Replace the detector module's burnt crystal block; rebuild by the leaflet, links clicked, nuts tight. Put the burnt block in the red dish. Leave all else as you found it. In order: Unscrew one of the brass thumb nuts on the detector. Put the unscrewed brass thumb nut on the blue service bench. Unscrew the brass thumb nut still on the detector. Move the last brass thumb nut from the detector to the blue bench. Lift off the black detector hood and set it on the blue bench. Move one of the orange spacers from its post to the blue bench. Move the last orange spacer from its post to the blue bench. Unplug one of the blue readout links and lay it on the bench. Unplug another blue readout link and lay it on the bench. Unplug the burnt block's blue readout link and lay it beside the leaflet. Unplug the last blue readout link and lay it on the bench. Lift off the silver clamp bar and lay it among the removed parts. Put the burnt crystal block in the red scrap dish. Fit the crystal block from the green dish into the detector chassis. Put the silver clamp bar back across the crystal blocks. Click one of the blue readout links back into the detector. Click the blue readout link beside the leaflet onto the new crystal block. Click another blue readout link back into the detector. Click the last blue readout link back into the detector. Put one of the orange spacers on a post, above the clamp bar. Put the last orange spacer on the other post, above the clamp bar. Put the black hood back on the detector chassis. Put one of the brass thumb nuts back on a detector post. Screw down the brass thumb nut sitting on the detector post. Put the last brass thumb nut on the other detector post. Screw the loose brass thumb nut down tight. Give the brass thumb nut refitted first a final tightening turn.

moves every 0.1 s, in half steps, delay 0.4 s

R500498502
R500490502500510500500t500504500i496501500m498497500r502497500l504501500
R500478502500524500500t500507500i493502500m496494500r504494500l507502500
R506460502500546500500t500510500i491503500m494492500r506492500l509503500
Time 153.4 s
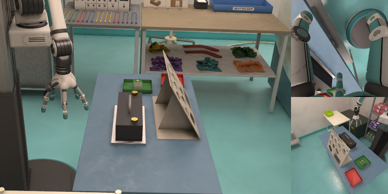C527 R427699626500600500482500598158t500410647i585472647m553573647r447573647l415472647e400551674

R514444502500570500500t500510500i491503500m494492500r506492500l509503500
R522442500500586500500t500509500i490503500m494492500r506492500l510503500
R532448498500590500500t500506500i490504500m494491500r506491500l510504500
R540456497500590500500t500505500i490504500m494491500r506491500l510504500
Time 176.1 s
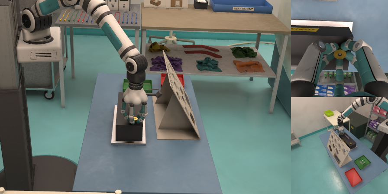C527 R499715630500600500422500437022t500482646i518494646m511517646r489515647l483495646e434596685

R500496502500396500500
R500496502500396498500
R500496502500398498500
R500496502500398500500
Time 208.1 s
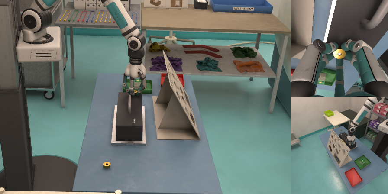C527 R497715695500600500415500552021t500482646i518495646m511515646r490515646l483495647e433576716

Rt500499500i499500500m499500500r500500501l501500500
R498498500500508500500i501500500m500501500r500501500l499500500
R498498500500542500500t500500499r500500499
R498500498500580500500t500500499i500500499m500500499r500500499l500500499
R498500498500598500500t500499499i501500499m501501499r499501499l499499499
R498498500500600500500t500495499i505498499m503505499r496504499l495498499
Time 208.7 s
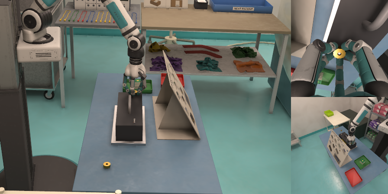C527 R497714695500600500414500550022t500480647i519494647m511515647r489516647l482494647e433575716

R498498500500602500500t500495500i505498500m504506500r495504499l495497499
R500498500500604500500m503504500r496503500
R500498500500604500500m501502501r499501501l498499500
R498498500500604500500
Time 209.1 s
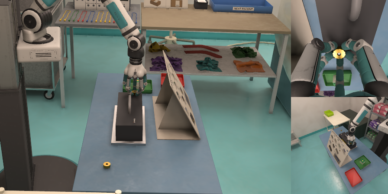C527 R497715695500600500442500581026t500479647i520494647m512516646r489518647l480494647e433576716

R498498500500602500500
R498498500500600500500
R498498500500600500500
R498498500500600500500
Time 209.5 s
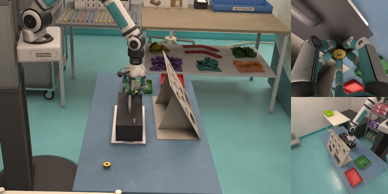C527 R497715695499600500526500596037t500474646i524492646m516521646r484521646l475491646e433576716

R498498500500600500500
R498498500500600500500
R498498500500600500500
R498498500500600500500
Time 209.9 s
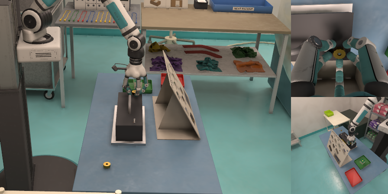C527 R497715695500600500587500550036t500474646i525492646m515522647r485521647l475491646e433576716

R498500500500600500500
R498500500500600500500
R498498500500598500500
R498498500500598500500
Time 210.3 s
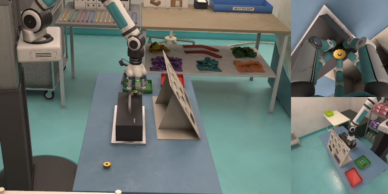C527 R497715695500600500597500475036t500474646i525492646m515522647r485521647l475491646e433576716

R498498500500588500500
R498498500500550500500
hold
hold
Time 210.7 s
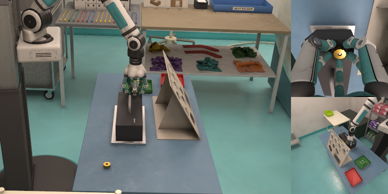C527 R497715695500600500560500420036t500474646i525492646m515522647r485521647l475491646e433576716

Rm500499500r501499500
Rt500504500i496501500m498496500r503496500l503501500
Rt500507500i493502500m496494500r505493500l507502500
Rt500510500i490503500m494492500r506491500l510503500
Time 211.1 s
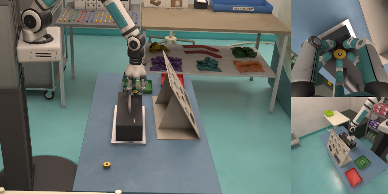C527 R497715695500600500514500401036t500474646i525492646m515522647r485521647l475491646e433576716

Rt500510500m497495500r504495500l511504500
R498498500500494500500t500500499i500500499m500500499r500499499l505502500
R498500500500458500500t500505496i492503495m495493495r506492494l506502496
R498502498500418500500t500513492i480506488m487483488r513482487l516505489
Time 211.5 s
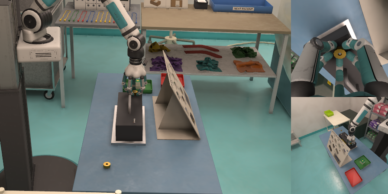C527 R497715695500600500514500401027t500478647i521493647m513518647r488517647l478493647e433576716

R500500500500402500500t500519489i472508482m483476482r519476481l524509482
R498498500500402498500t500521488i469508480m482474480r521475479l526511481
R498498500500400498500
R498496500500400500500i470507480
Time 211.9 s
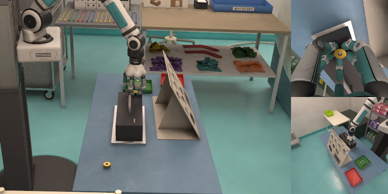C527 R497715695500600500536500407023t500481646i520495647m512517647r488515647l483493647e433576716

R498496500500400500500r522477479
R498498500500400500500
R498498502500400500500
R498498502500400500500
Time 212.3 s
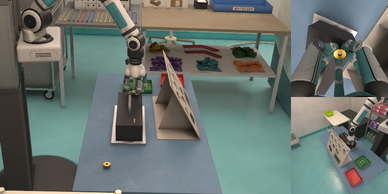C527 R497715695500600500591500458021t500482646i518495647m511516646r488514647l484493646e433576716

R498498502500400500500
R498498502500400500500i470506479r523477479l525512481
R496498502500400500500
R496498502500398500500
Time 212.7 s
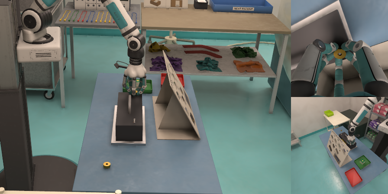C527 R497715695500600500597500524021t500482646i518495647m511516646r488514647l484493646e433576716

R496498502500396500500
R496498502500394500500
R496498500500396500500
R496498500500398500500i470506480r523478479
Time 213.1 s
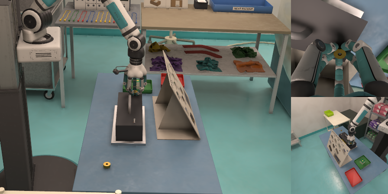C527 R498715695500600500545500590021t500482646i518495646m511515646r488514647l483494646e433576716

R496498500500400500500
R496498500500400500500
R496498500500412500500
R496498500500450500500
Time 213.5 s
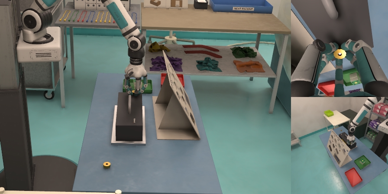C527 R498715695500600500467500594021t500482646i518495647m511515646r488514647l483494646e433576716

hold
hold
Rt500519490i472506482m483478483r519478482l523509484
Rt500509496i486503493m492489493r510490493l511504494
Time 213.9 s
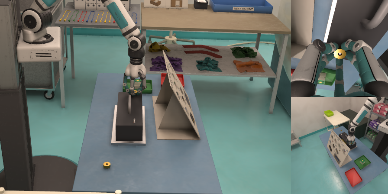C527 R498715695499600500415500552021t500482646i518494647m512515647r489515647l483494646e433576716

Rt500500499i499500500m500499500r501500500l500501500
R496498498500508500500t500500499i501500500m500501500r500501500l499500500
R496500498500544500500t500500499
R496500498500582500500t500500499i500500499m500500499r500500499l500500499
R496498500500598500500t500499499i501500499m501501499r499501499l499499499
R498498500500600500500t500495499i506498499m503505499r496505499l496498499
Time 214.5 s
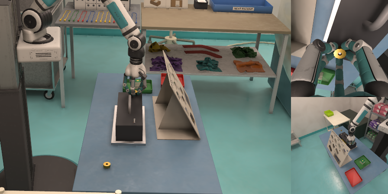C527 R498714695500600500413500550023t500481647i519494647m513516647r489515648l483494646e433576716

R498498500500602500500t500494500m503505500r495506499l496497499
R498498500500604500500i504499500m502504500r497504499l496498500
R498498500500604500500t500499501r499502500
R498498500498604500500l499500501
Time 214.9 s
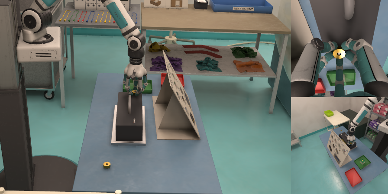C527 R497714695499600500458500591027t500478646i520493647m513517646r488517647l479494646e433576716

R498498500498604500500
R498498500500602500500r500499500
R498498498500600500500m499500500
R498498498500600500500
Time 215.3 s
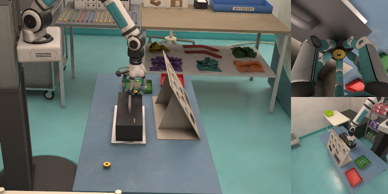C527 R497714695500600500526500597037t500473646i525492646m516521646r484522646l476492646e433576716

R498498500500600498500
R498498500500598498500
R498498500500598500500
R498498500500600500500
